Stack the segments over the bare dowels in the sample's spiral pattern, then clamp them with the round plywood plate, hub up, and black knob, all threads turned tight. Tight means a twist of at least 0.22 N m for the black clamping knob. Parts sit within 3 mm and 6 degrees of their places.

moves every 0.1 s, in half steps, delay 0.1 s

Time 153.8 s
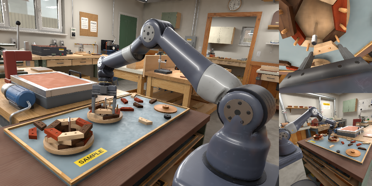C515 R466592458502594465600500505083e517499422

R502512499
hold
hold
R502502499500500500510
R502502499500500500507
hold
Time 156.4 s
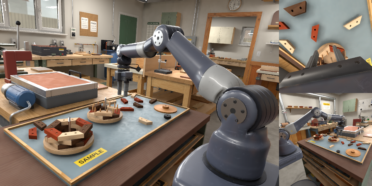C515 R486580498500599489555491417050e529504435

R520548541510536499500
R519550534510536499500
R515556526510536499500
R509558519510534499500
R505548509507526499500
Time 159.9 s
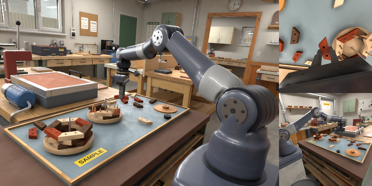C515 R482580499500600501473500404027e527498429

R447464443498536501500
R446470441498538501500
R446480438500538500500
R446488438500538500500
R444498440498538501500
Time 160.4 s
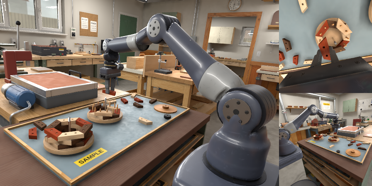C515 R466572483501600500441501419027e520494420

R444508440498536501500
R452528446501536502500
R462544456501536502500
R479548473498526501500
R494540490498514501500
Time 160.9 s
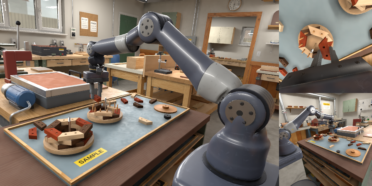C515 R453579469500600500417500444027e513496415

R502520499
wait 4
R503498500
hold
hold
R503500500
hold
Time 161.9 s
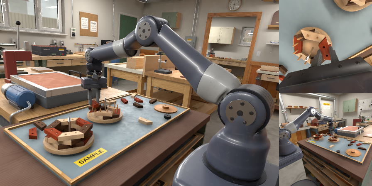C515 R453583469500600500415500447027e513497416

R503498500
hold
hold
R501500502
R500504503
R501508502
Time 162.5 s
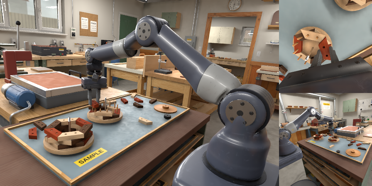C515 R453584469500600500415500447027e512498416

R503508500
R503510500
R503510500
R502506499
hold
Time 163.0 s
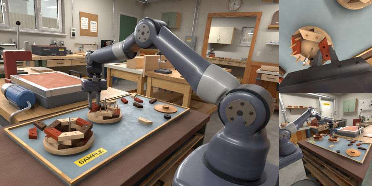C515 R453587470500600500415500447027e512499417

hold
hold
R502506499
R502514499
R502520499
R502520499
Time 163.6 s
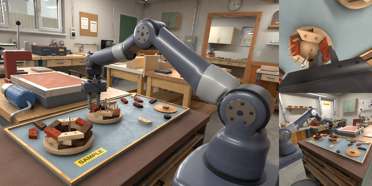C515 R453590469500600500415500447027e511500417

R502516499
R502510499
R502504499
hold
hold
R502500499500500500510
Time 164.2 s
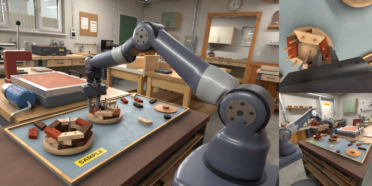C515 R453592469500600500415500447027e511502417

R502500499500500500507
hold
hold
R499480498
R496446495
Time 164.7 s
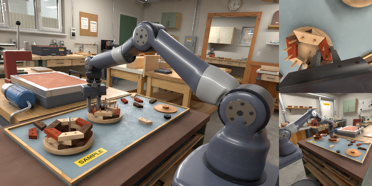C515 R452592469500600500415500447034e511501417

R477440477503502503513
R448468447
R428496427504502502500
R423508421505502503500
R424512423505504506500
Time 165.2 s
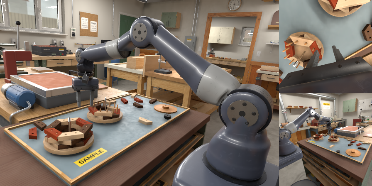C515 R440584458499600503414500448047e505500408

R424514423
R425516424504502505500
R423520424505502506500
R427522426505502506500
R428524427504502505500
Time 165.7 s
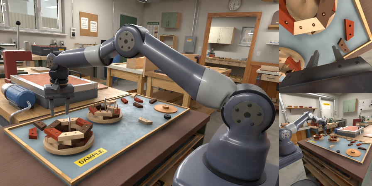C515 R418589437495600507413499450047e494510397

R432528432502502506500
R439536439502502506500
R460538461503502503500
R484538482
R499528498
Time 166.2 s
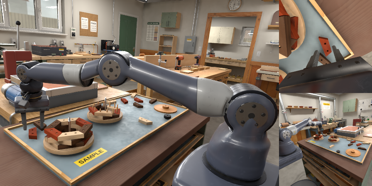C515 R402599422492599511412498452047e487530390

R503518500
R503510500
hold
hold
hold
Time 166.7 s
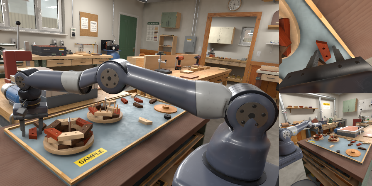C515 R402603422492599511412498452047e487532390

hold
R504496502500500500488
R505496503500500500460
R505496503500500500460
R504498502498500501462
R503498500
hold
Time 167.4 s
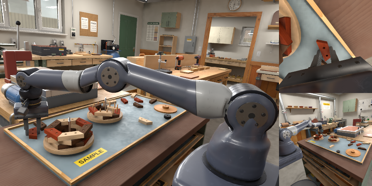C515 R402602423491599510412497452027e487531390

hold
R504494502
R512468508
R524440519
R546436537500498500500
R566446554
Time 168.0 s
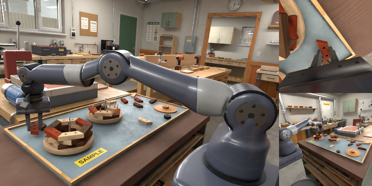C515 R406594425491599510412497452027e490517392

R574454560502498499500
R577454563
R577460563
R578462564500498500500
R578464564
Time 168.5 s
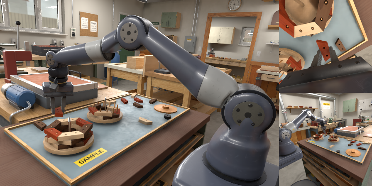C515 R428582444491599510413498450027e503495400

R578466564
R578468564502498499500
R581470567
R579472566
R579476566
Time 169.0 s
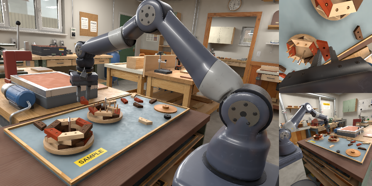C515 R449574461491599511414498449027e516485407

R579482566499498498500
R581488567
R581498567502498499500
R578508564
R570530555
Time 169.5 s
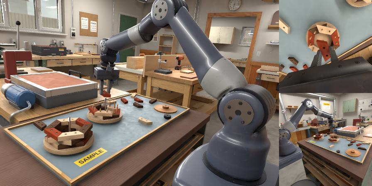C515 R471572480492599510415498448027e527481415

R553548542
R530548522500498500500
R511538506
R503520500
hold
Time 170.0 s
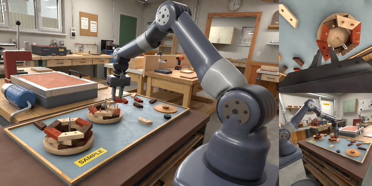C515 R478583485492599510415498447027e529485420

hold
hold
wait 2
R500498497
hold
hold
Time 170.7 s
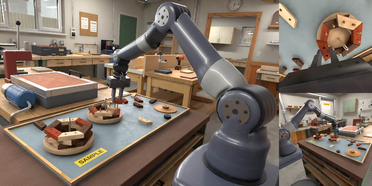C515 R478583485492599510415498447027e528485420

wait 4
R502502499
R503506497
R503510497
R502510499
R502510499
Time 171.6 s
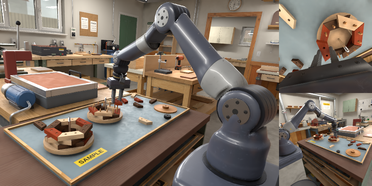C515 R478585485492599510415498447027e528486421

R502508499
R502506499
hold
hold
hold
R503504500
